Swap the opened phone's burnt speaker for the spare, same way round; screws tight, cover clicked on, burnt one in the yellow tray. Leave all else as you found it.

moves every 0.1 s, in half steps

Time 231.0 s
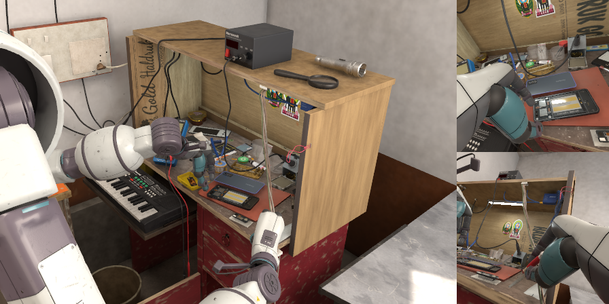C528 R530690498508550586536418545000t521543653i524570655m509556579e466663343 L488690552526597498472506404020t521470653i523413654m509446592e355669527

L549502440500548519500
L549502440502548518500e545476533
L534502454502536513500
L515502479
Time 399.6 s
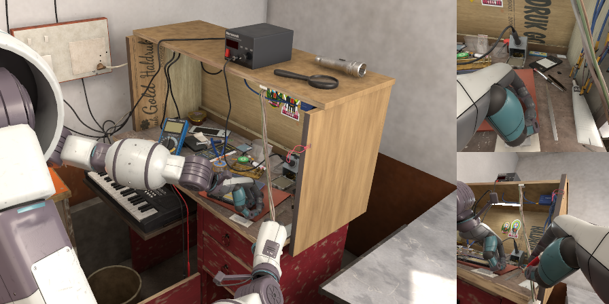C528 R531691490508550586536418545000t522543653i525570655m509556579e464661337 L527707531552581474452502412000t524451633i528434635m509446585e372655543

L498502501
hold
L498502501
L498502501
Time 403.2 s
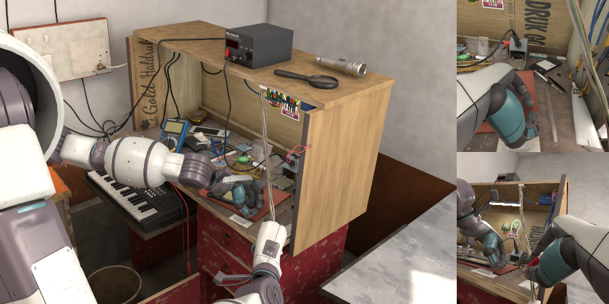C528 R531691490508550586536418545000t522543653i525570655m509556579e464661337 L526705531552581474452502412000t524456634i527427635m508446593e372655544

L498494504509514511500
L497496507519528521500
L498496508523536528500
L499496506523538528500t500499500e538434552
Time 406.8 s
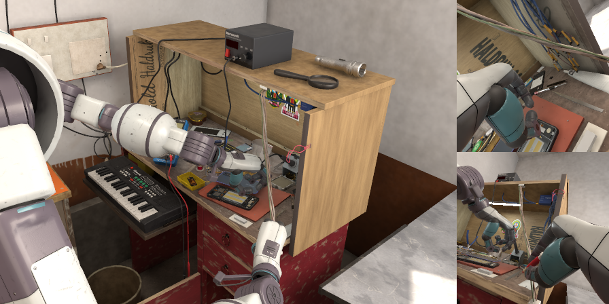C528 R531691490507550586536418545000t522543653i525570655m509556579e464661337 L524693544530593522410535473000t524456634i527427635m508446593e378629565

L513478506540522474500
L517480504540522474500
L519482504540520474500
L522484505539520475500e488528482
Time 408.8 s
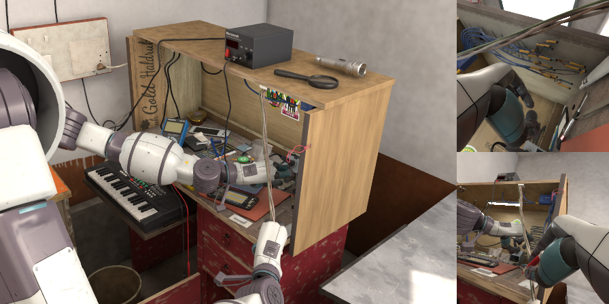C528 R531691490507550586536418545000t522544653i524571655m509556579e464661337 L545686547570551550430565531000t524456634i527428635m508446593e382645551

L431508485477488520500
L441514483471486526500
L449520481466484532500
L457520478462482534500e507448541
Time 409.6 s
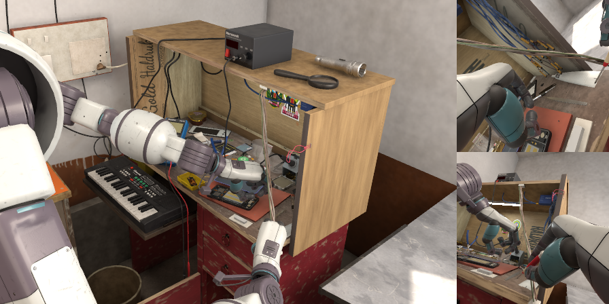C528 R531691490508550586536418545000t522544653i524571655m509556579e464661338 L526694538532590529407536490000t524456634i527428635m508446593e379631564

L481514471462480534500e537468509
L486512478466476529500
L489512486471470521500
L495512492477460512500
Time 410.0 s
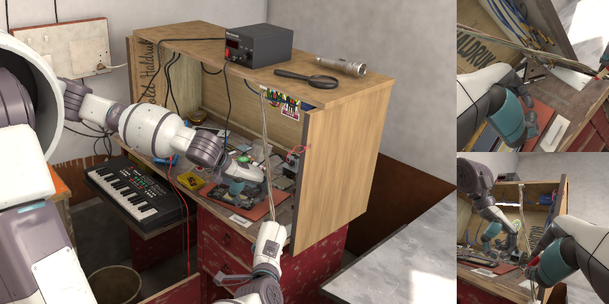C528 R531691490508550586536418545000t522544653i524571655m509556579e464661337 L521698532509599508407511465000t524456634i527428635m508446593e385628564

L498508497483452504500
L501506497489448498500e519534466
L500510500491448497500
L501508502491448497500
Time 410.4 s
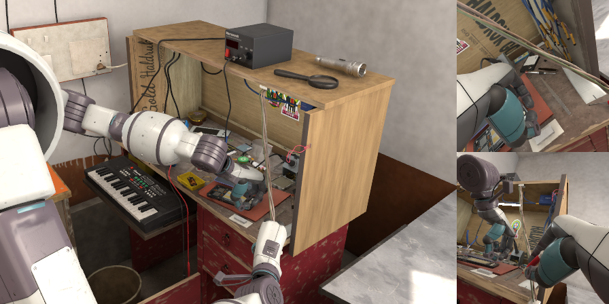C528 R531691490508550586536418545000t522544653i524571655m509556579e464661337 L520700531508600501425507434000t524456634i527428635m508446593e388635557

L501510502492446498500
L501510502492446498500e528532458
L501510502491448497500e530526459
L502510503491448497500e528526458
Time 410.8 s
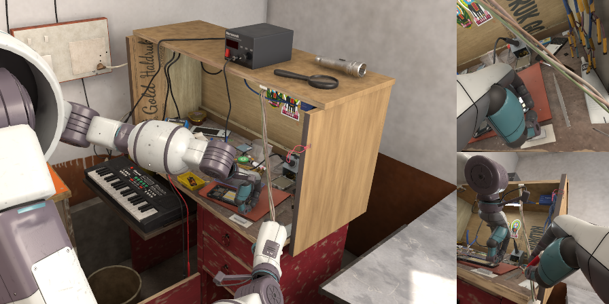C528 R531691490508550586536418545000t522544653i524571655m509556579e464661337 L520702531510599496455501411000t524456634i527428635m508446593e392642549

L503510501492452498500e529524457
L501514502497470499500
L503516501500488500500
L502510503
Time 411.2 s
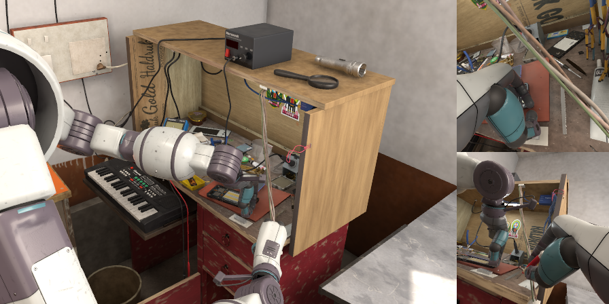C528 R531691490508550586536418545000t522544653i524571655m509556579e464661337 L520704531511599495471499404000t524456634i527428635m508446593e396645543

hold
hold
hold
L509500499
L514500500
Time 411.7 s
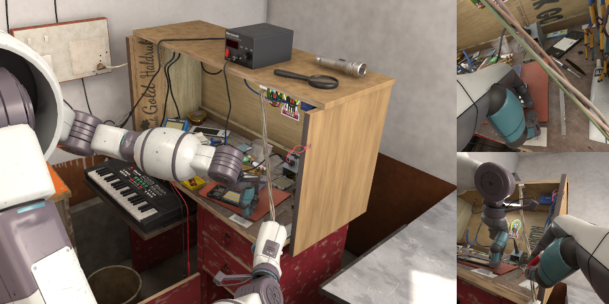C528 R531691490508550586536418545000t522544653i524571655m509556579e464661337 L521705531511599495471499404000t524456634i527428635m508446593e396645543

L517502501
L514504503
L508504502
L503504501
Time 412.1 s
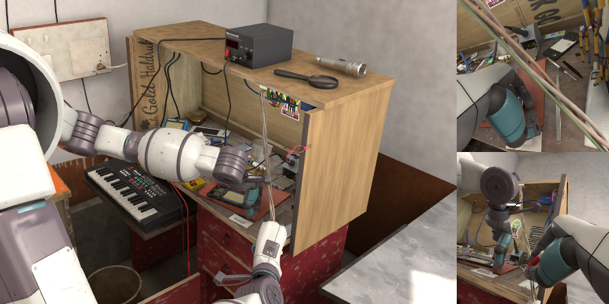C528 R531691490508550586536418545000t522544653i524571655m509556579e464661337 L524705532511599495471499404000t524456634i527428635m508446593e399645541

Rt501508498i502491497 L500506500
L499508498
L500506500
L500506500
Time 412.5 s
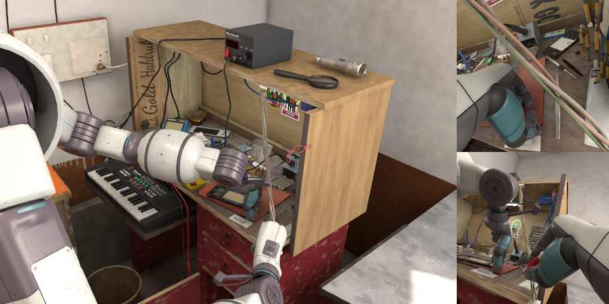C528 R531691490508550586536418545000t522543653i525570655m509556579e464661337 L524707532511599495471499404000t524456634i527428635m508446593e399646541

hold
hold
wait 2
L500502500
hold
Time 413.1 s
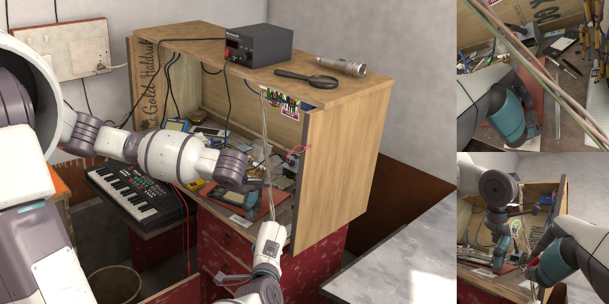C528 R531691490508550586536418545000t522543653i525570655m509556579e464661337 L524707532511599495471499404000t524456634i527428635m508446593e399646541

hold
hold
L501500502
L502502503
L502502503
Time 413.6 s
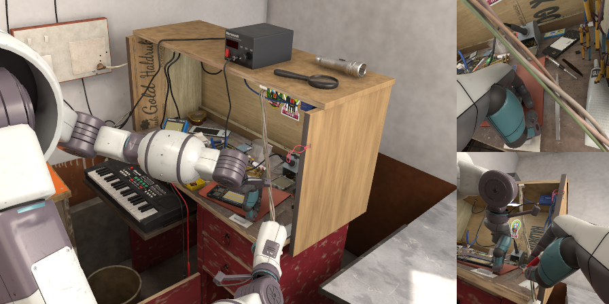C528 R531691490508550586536418545000t522543653i525570655m509556579e464661337 L524707532511599495471499404000t524455633i527428635m508446593e399646541

hold
L501502504
hold
L501502504
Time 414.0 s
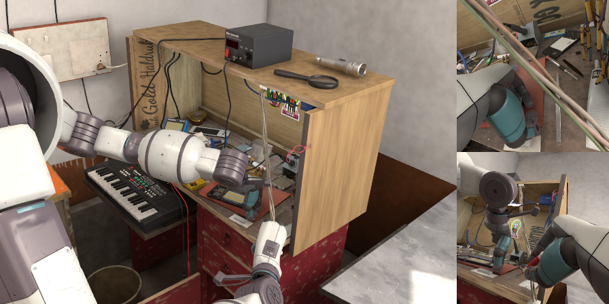C528 R531691490508550586536418545000t522543653i525570655m509556579e464661337 L524707533511599495471499404000t524456633i527428635m508446593e399646541

L502502503
Lt500499499
Rt502509497 L502502503
L501500504
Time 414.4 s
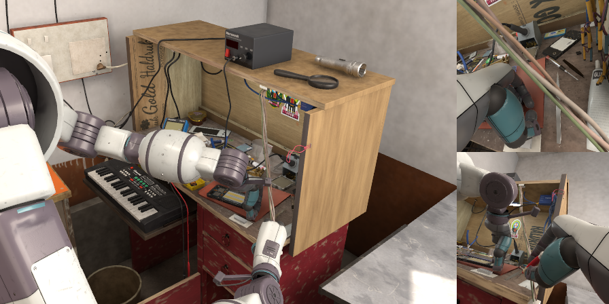C528 R531691490508550586536418545000t522543653i525570655m509556579e464661337 L524708533511599495471499404000t524455633i527429635m508446593e399645541

L501500504
Lt500500501
L501500502
L502500503
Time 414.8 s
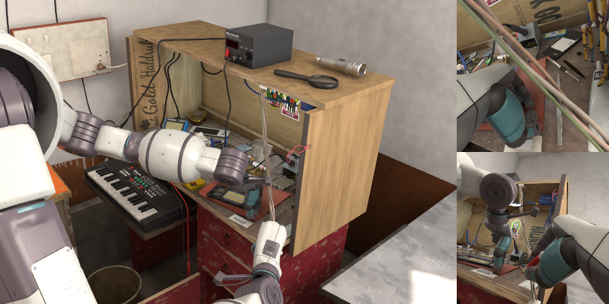C528 R531691490508550586536418545000t522543653i525570655m509556579e464661338 L524708534511599495471499404000t524455633i527428635m508446593e399645541

hold
L502502503
hold
L502502503
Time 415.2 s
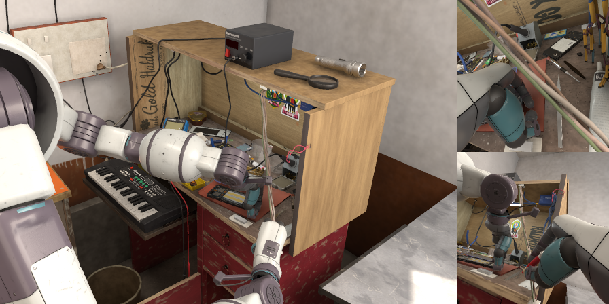C528 R531691490508550586536418545000t522543653i525570655m509556579e464661337 L525707534511599495471499404000t524455633i527428635m508446593e399645541

hold
L501502504
hold
Lt500501500
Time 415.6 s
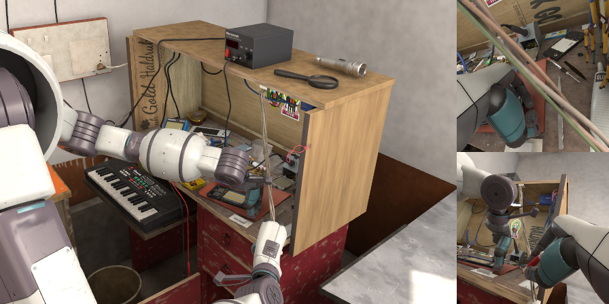C528 R531691490508550586536418545000t522543653i525570655m509556579e464661337 L525707535511599495471499404000t524455633i527428635m508446593e399645541

hold
hold
hold
L500500500t499500500
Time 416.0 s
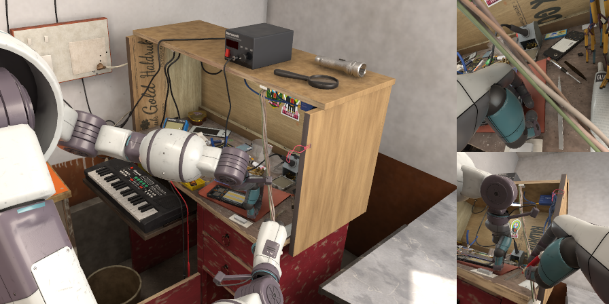C528 R531691490508550586536418545000t522543653i525570655m509556579e464661337 L525708535511599495471499404000t524456633i527428635m508446593e399645541

hold
L499500498
hold
L501500497
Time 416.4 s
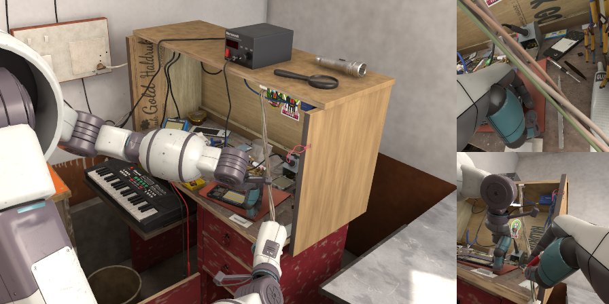C528 R531691490508550586536418545000t522543653i525570655m509556579e464661338 L525708535511599495471499404000t524455633i527428635m508446593e399645541

hold
Lt501500500
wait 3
L500498500
L500496500
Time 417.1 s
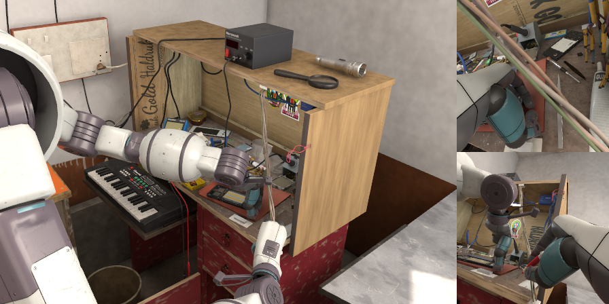C528 R531691490508550586536418545000t522543653i525570655m509556579e464661337 L525707534511599495471499404000t524456633i527428635m508446593e399645541

L500494500e502494506
L498492501e502492506
L498492501e500494507
L498492501500506500500
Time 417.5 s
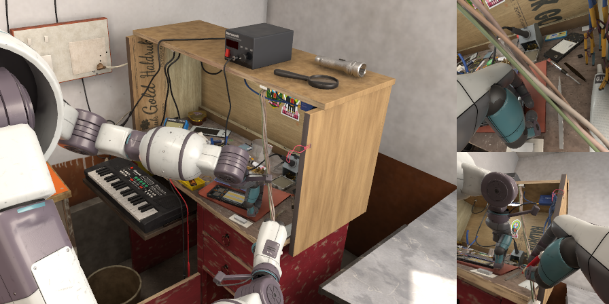C528 R531691490508550586536418545000t522543653i525570655m509556579e464661338 L525706535512599495471499404000t524456633i527428635m508446593e399644542

L494494502501514502500
L491494504504524502500
L488498503504532502500
L487502502502534503500
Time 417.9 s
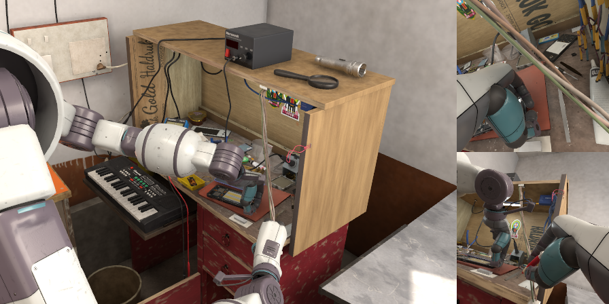C528 R531691490508550586536418545000t522543653i525570655m509556579e464661337 L523705535509599496457500410000t524456633i527428635m508446593e395643546

L488498503501532502500
L492498503501522502500
hold
hold
